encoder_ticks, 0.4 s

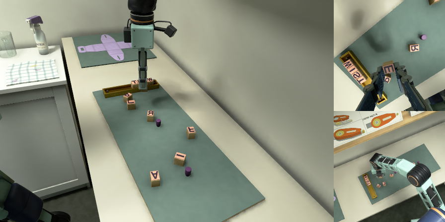R joints -27 38 15 93 -12 50 48, 450 326 103, -1 -1 -100, -2 -100 1, 25. Torso joints 386. Base. Camera 432 -331 476, 12 79 -60, 99 -12 5
1740,2485,2219,3109,1910,2622,2593,25,386,0,0,2048

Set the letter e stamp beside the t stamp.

1659,2535,2272,3066,1855,2628,2555,0,387,0,0,2048
